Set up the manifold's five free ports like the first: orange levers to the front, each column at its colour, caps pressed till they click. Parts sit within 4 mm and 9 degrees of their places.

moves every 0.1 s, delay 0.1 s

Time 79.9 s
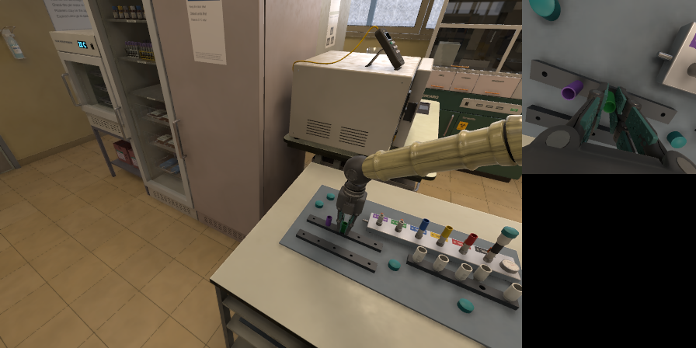C534 R571657401500600500588500452014e629530321

R501472499e506489489
R509461499e509484483
R519458498e514484478
R531464498e520489475
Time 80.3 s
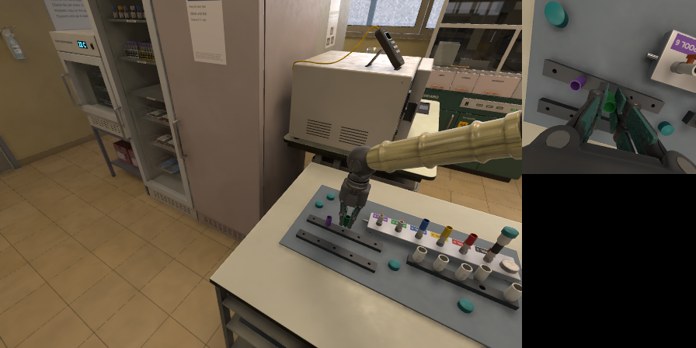C534 R573646401500600500588500452014e632526317

R541473498e523495474
R547480498e524500474
R550485497e524502474
R550490497e522505477
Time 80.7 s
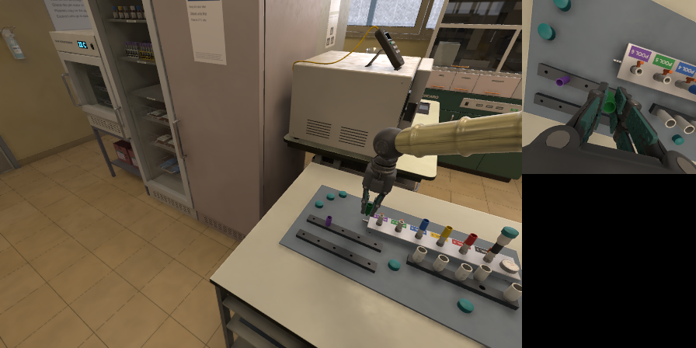C534 R589633400500600500588500452014e642523305

R549495498e520506479
R545504497e517509484
R538511498e514511489
R523515499e508510496
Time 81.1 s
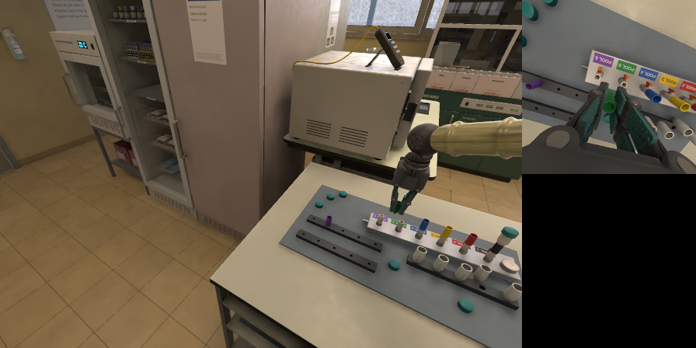C534 R611632399499600500588500452014e651526296

R508515500e503507501
R500510500e500504503
R499504500
hold
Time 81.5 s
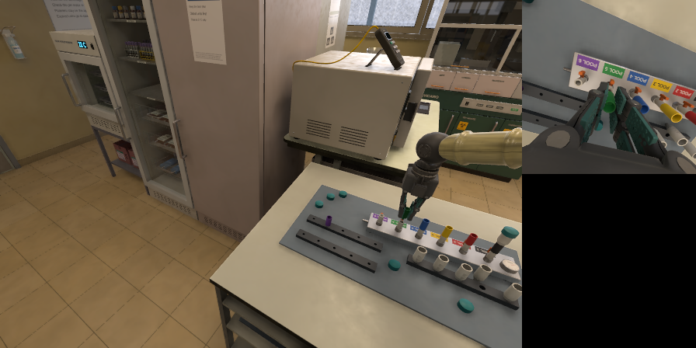C534 R617637399500600500588500452014e653529295

hold
R499500500
hold
hold
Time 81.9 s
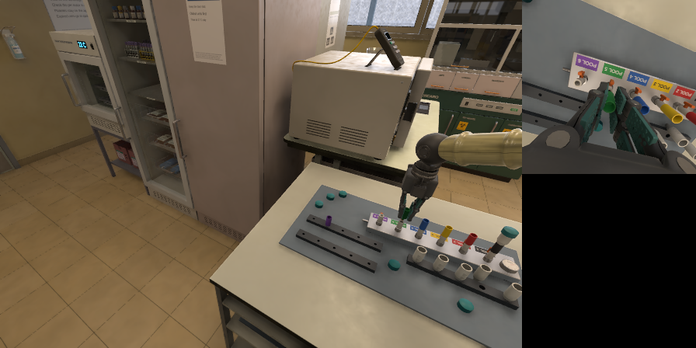C534 R617638399500600500588500452014e653530296

hold
R499501499
R499504499500501499500
R499507500
R499508500501500499500
